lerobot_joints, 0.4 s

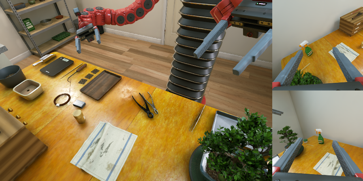R joints 48 13 -2 16 84 -31 118, 672 -288 389, 67 73 -7, 69 -66 -28, 80. L joints 28 13 -27 29 -12 -37 129, 731 182 495, 80 -33 -50, -44 -89 -11, 80. Torso joints 828. Camera 1034 184 679, -57 -41 -71, -52 85 -7
{"right_j1.pos": 47.6, "right_j2.pos": 12.8, "right_j3.pos": -1.9, "right_j4.pos": 15.9, "right_j5.pos": 83.7, "right_j6.pos": -31.3, "right_j7.pos": 117.8, "right_grip.pos": 100, "left_j1.pos": 28.4, "left_j2.pos": 12.8, "left_j3.pos": -27.2, "left_j4.pos": 29.5, "left_j5.pos": -12.2, "left_j6.pos": -36.8, "left_j7.pos": 129.5, "left_grip.pos": 100, "t1.pos": 828.3}

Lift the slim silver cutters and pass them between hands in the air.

{"right_j1.pos": 47.6, "right_j2.pos": 12.7, "right_j3.pos": -1.9, "right_j4.pos": 16.0, "right_j5.pos": 83.7, "right_j6.pos": -31.3, "right_j7.pos": 118.1, "right_grip.pos": 100, "left_j1.pos": 23.4, "left_j2.pos": 12.5, "left_j3.pos": -24.5, "left_j4.pos": 30.7, "left_j5.pos": -11.6, "left_j6.pos": -38.6, "left_j7.pos": 124.0, "left_grip.pos": 27, "t1.pos": 828.2}
